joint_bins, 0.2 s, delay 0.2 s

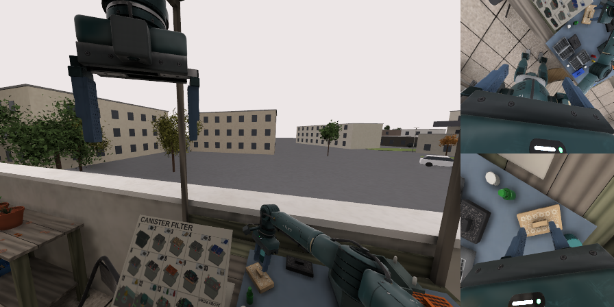R joints 71 30 -65 43 -102 88 -88, 608 -303 90, -2 18 -98, 99 13 0, 46. L joints 165 -3 -134 56 -10 111 -138, 352 20 607, 0 0 -100, 0 -100 0, 110. Torso joints 478. Base. Camera 118 -27 607, 95 -29 -14, -29 -96 0

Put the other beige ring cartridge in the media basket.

125 123 127 118 128 122 122 121 128 128 128 128 128 128 128 255 128 128 128 128
